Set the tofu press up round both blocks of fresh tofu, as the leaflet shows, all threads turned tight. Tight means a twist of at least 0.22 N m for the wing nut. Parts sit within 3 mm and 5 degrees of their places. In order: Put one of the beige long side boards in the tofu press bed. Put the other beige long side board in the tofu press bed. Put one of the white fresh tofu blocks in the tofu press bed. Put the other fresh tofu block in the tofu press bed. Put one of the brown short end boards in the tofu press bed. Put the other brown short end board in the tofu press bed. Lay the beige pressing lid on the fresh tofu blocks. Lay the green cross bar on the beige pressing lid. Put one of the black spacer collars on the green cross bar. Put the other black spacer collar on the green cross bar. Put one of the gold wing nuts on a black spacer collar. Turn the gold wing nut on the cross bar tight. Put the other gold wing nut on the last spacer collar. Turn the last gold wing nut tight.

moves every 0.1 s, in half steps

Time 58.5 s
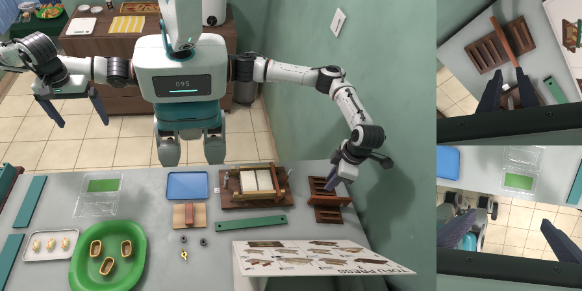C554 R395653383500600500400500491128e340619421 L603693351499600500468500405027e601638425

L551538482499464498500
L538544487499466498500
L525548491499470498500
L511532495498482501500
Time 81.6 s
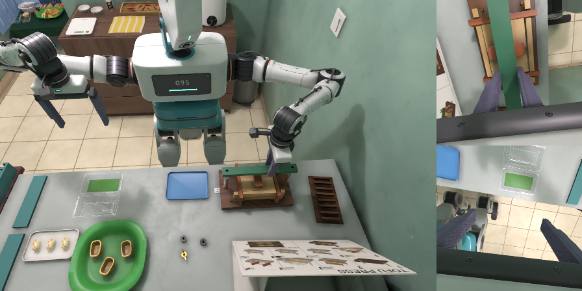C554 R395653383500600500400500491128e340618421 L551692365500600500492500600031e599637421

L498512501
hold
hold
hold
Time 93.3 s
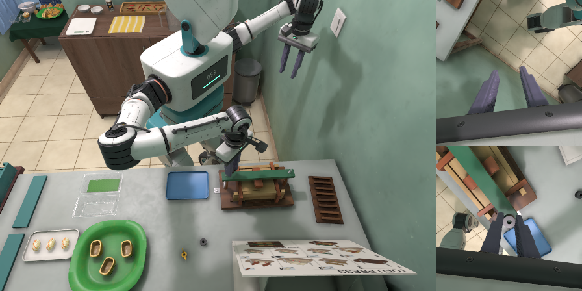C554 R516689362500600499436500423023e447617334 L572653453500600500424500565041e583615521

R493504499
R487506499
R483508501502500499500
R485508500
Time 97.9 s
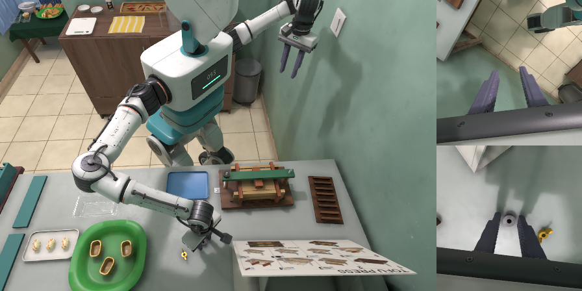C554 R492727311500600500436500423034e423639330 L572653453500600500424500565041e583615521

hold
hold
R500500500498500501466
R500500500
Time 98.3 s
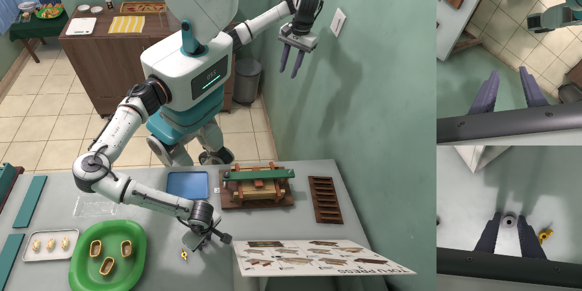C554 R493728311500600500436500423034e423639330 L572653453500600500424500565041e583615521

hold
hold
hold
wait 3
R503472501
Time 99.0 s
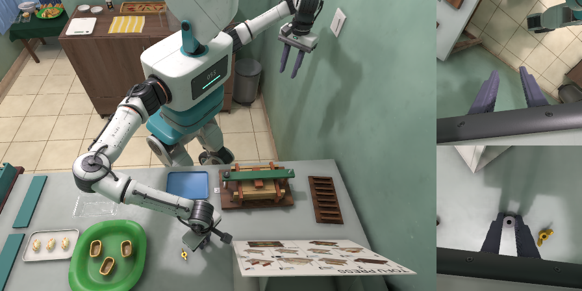C554 R493728311500600499436499423022e423639330 L572653453500600500424500565041e583615521

R506444504
R523428516
R541426528
R560438541e547466497
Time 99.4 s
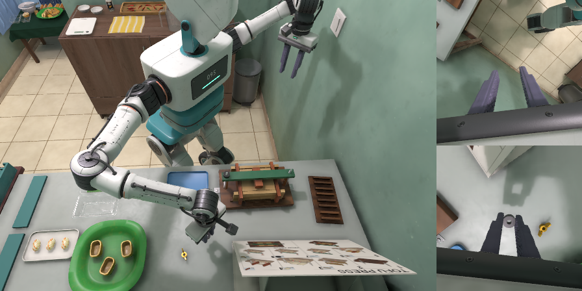C554 R496716313500600499436500423022e425635330 L572653453500600500424500565041e583615521

R573454551e562466497
R581468554e574472498
R584476557e577478501
R584478557e579478506
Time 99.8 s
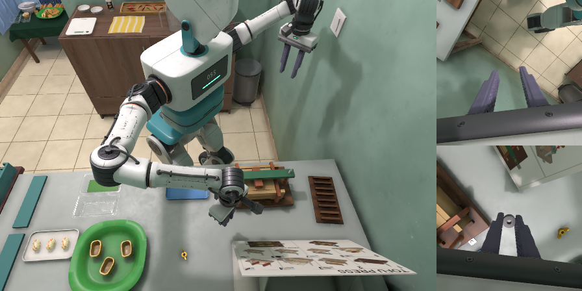C554 R514705325499600499436499423022e440629330 L572653453500600500424500565041e583615521

R584478557e579480511
R584476557e579482515
R584478557e581484521
R584478557e579486526
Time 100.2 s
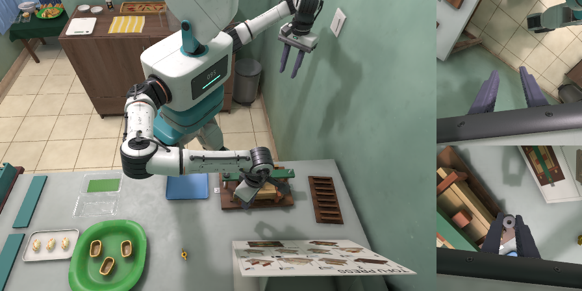C554 R530701336499600499436499423022e459625334 L572653453500600500424500565041e583615521

R584478557e582490532
R584478557e582494536
R583478555e582494542
R583478555e579492550
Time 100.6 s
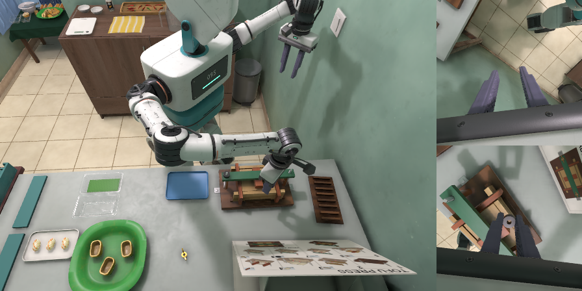C554 R551696350499600500436499423022e477623342 L572653453500600500424500565041e583615521

R584478557
R582478556
R577480551
R564484541
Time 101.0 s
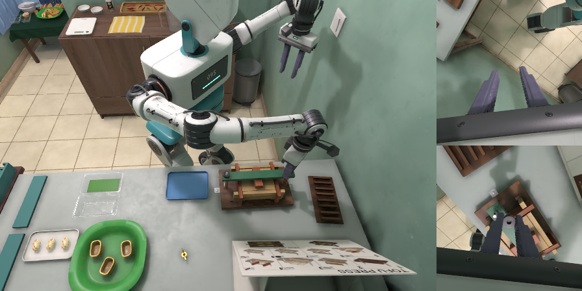C554 R569691363499600500436499423022e494624355 L572653453500600500424500565041e583615521

R549488531
R527494516
hold
hold
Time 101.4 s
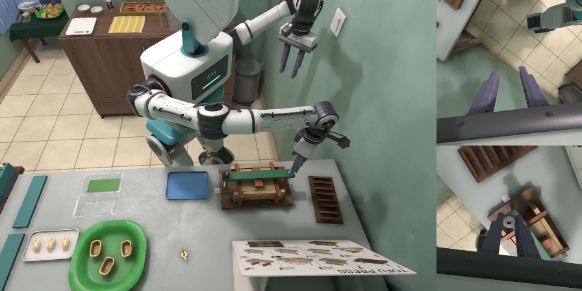C554 R575689367500600499436499423022e501625363 L572653453500600500424500565041e583615521

hold
hold
hold
R493502499
R485506500502498499500
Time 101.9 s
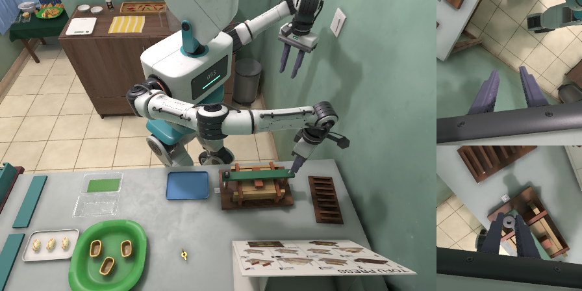C554 R575689367500600499436499423022e500625362 L572653453500600500424500565041e583615521

R482508499e482492479
R484508498e485492485
R490508498
R497510499
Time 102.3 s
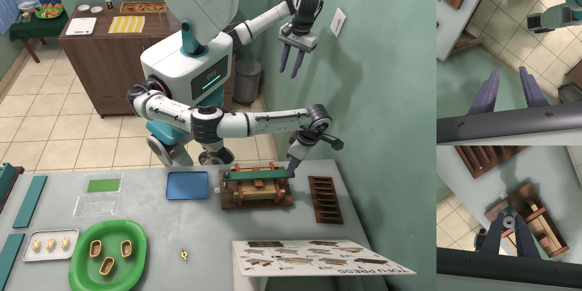C554 R571691367500600500437500423022e497624358 L572653453500600500424500565041e583615521

R500510500
R500510500
R500516500
R500520500
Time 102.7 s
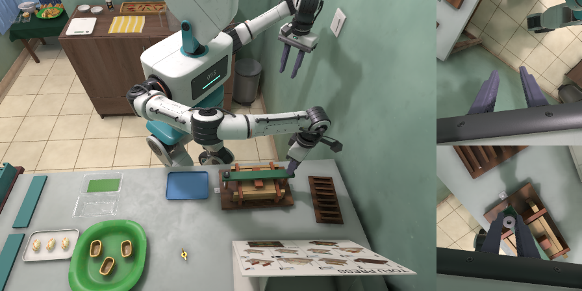C554 R571694367500600500437500423022e497625358 L572653453500600500424500565041e583615521

R500520500
R500518500
hold
R500504500
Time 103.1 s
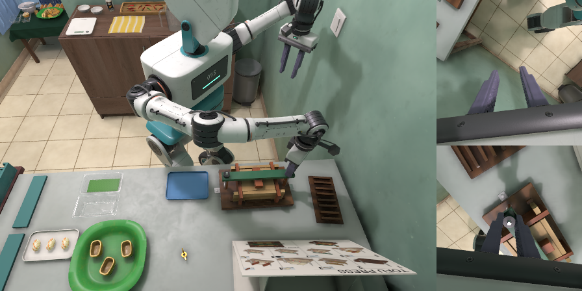C554 R571697367500600500437500423022e497627357 L572653453500600500424500565041e583615521

hold
hold
R500500500500500500512
hold
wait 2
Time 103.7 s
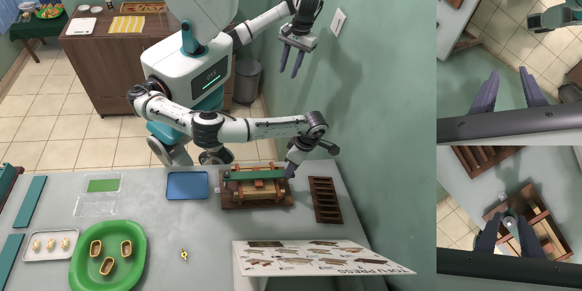C554 R571698367500600500437500423034e497627357 L572653453500600500424500565041e583615521

hold
hold
R500484500500500500496
R499458498500502500500
R481448487
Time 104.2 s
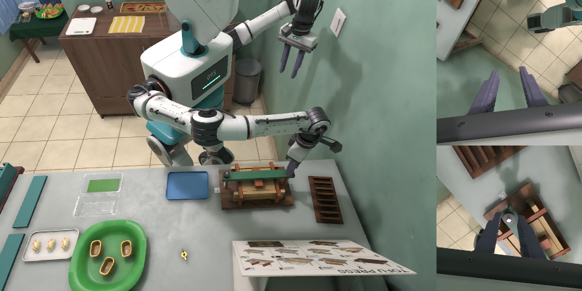C554 R571693366500600500436500423033e497625357 L572653453500600500424500565041e583615521

R450458465500502500500e451466463
R426482447500504500500e429472444
R416504443500506500500e418486438
R413518442e417500441
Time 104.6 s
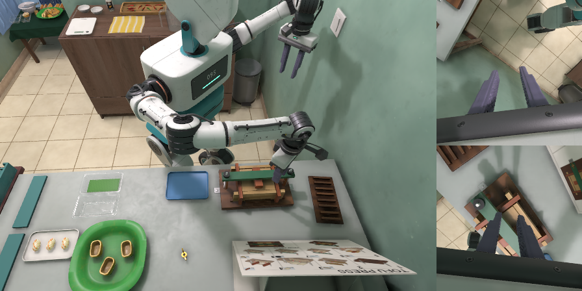C554 R555689355501600500434500425030e482620347 L572653453500600500424500565041e583615521

R413522442501504502500e416506448
R414522440501504502500e417506456
R414522440501504502500
R415522441501504502500
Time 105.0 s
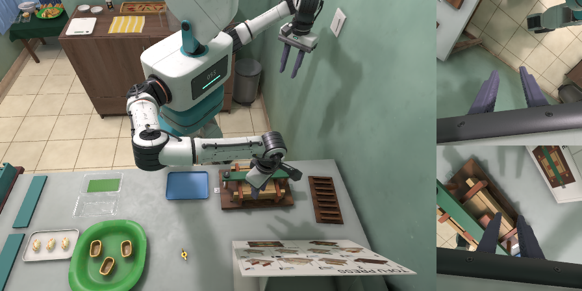C554 R536694342501600500432501427030e463621336 L572653453500600500424500565041e583615521

R412524440501504502500
R412524440501506502500
R415522441e419516486
R415522441498504501500e420514492
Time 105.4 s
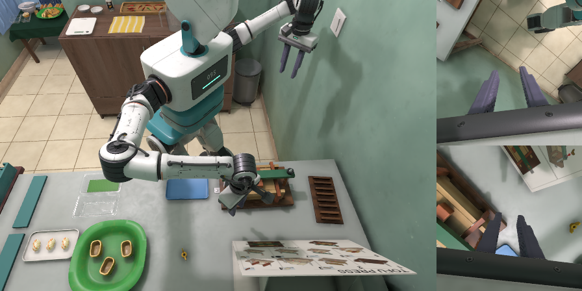C554 R517699329500600501429501429030e444626331 L572653453500600500424500565041e583615521

R415522441498504501500e417520495
R412522440501504502500e423526499
R412522440501504502500e427524504
R415524441498506501500
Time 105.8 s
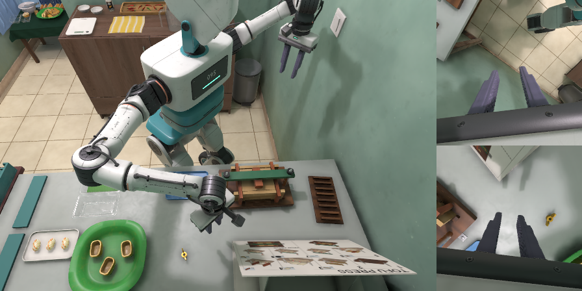C554 R499704316501600501427501432030e427631331 L572653453500600500424500565041e583615521

R415522441498506501500
R416526443501504502500
R420530444501504502500
R433534453
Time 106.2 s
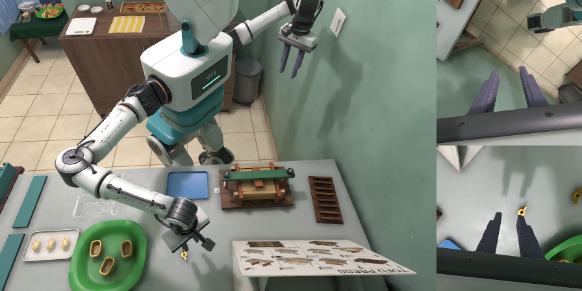C554 R481710304500600501424501435030e413638333 L572653453500600500424500565041e583615521

R453536468498504501500
R472530482
R490514491
hold
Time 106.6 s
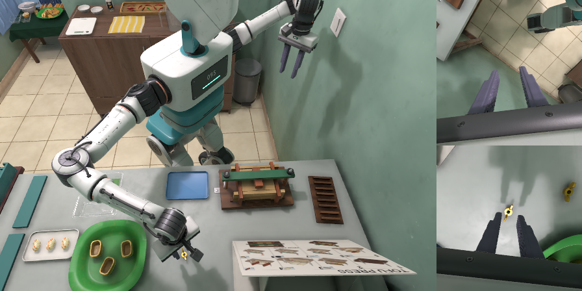C554 R476715300500600500424500436030e409641334 L572653453500600500424500565041e583615521

hold
R501500502
hold
R502510499
R504526498
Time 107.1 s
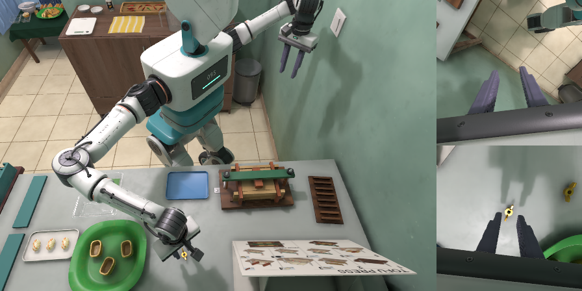C554 R476716300500600500424500436030e409641334 L572653453500600500424500565041e583615521

R504538498
R502544499
R502542499e507502497
R500534500e507500497
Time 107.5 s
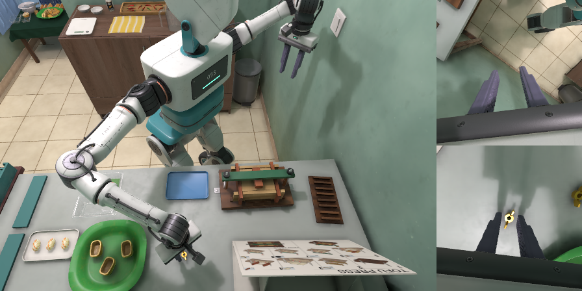C554 R476724300500600500424500436030e411642333 L572653453500600500424500565041e583615521

R502520499e504500498
R500510500
hold
hold
R500500500500500500470
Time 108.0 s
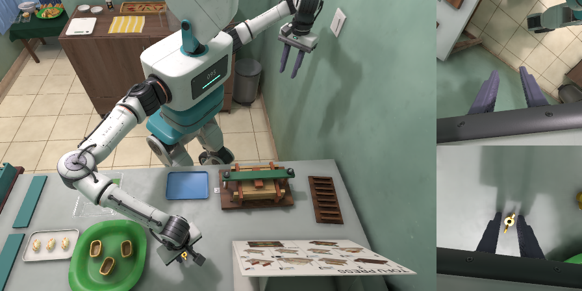C554 R477728300500600500424500436030e412642333 L572653453500600500424500565041e583615521

hold
hold
hold
hold
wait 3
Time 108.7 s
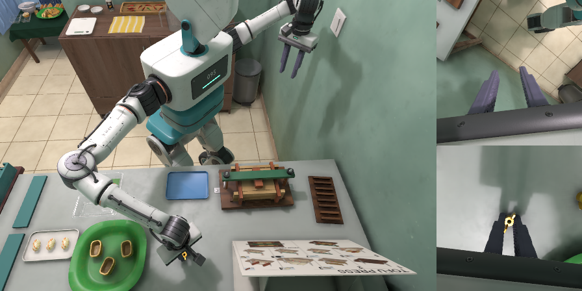C554 R477728300500600500424500435016e412642333 L572653453500600500424500565041e583615521

R507474510500498500500
R514450522
R528444544500496500500
R543448566500494500500
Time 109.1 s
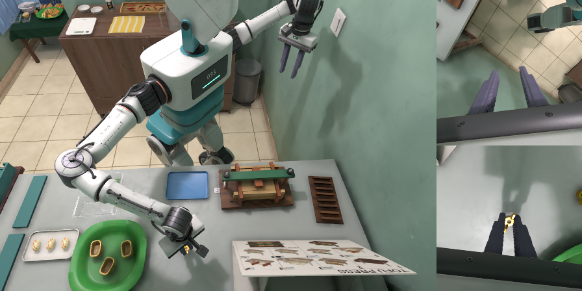C554 R480719305500600500425500434016e411640334 L572653453500600500424500565041e583615521

R550452578501492502500e522474495
R552454582503492501500
R553454584502494499500
R553456584502494499500
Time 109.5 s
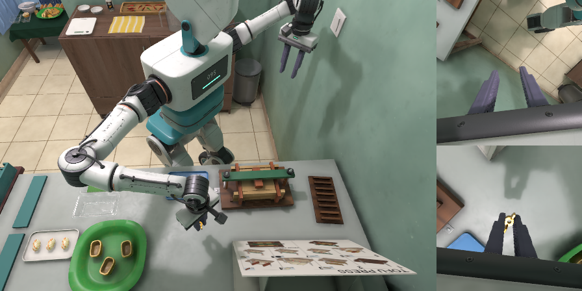C554 R491709323500600500428500430016e417635332 L572653453500600500424500565041e583615521

R553456584502494499500
R553456584500492500500e552466494
R552456582500492500500e558458498
R554456581502494499500e562458501
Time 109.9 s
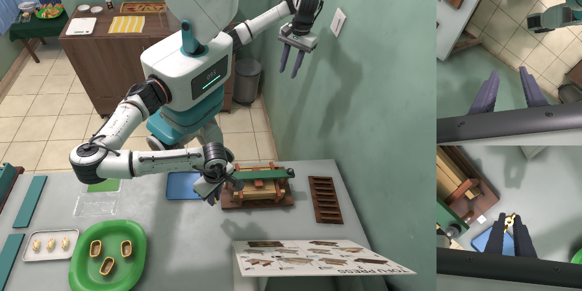C554 R502699341500600499432499427016e428628331 L572653453500600500424500565041e583615521

R553458579502494499500e565462504
R549460577502494499500e562466507
R540466565502494499500e555470511
R530474548e542476510
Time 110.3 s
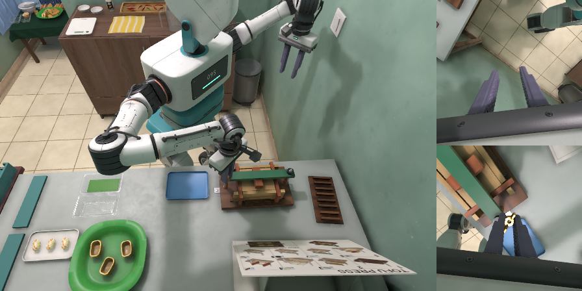C554 R513691357500600499435499424016e442620333 L572653453500600500424500565041e583615521

R516486526502498499500
hold
hold
hold
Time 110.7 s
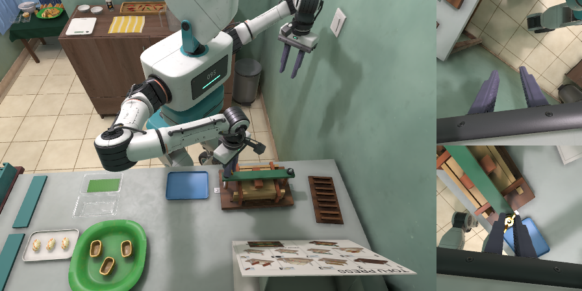C554 R515689361500600500436500423016e445618333 L572653453500600500424500565041e583615521

R494508505
R487516510
R488516508
R496510502
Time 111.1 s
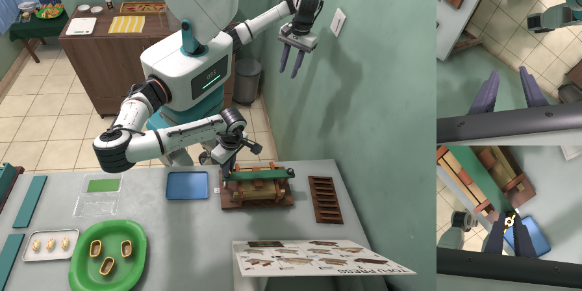C554 R513691362500600500436500423016e443619333 L572653453500600500424500565041e583615521

R500510500
R500510500
R500508500
hold
